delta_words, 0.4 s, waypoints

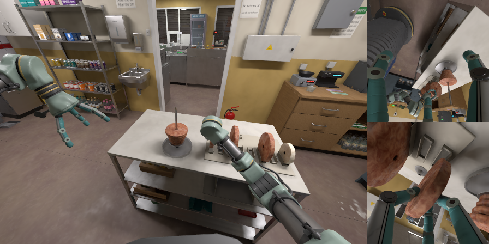R 167 487 576, 23 71 67, -96 7 26, 15, tips 0 -25 145, -1 8 143, -11 8 142. L -375 317 411, 38 93 1, -63 25 73, 142, tips 0 82 147, 71 -41 147, -71 -41 147. Base. Camera 649, 0 57 82, 100 0 0

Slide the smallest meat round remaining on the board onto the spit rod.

R left 32 up 77 near 5 tipaway 9 ccw 15 tipright 23 open 10t500533481i473474466m528483475 L right 0 B500500500
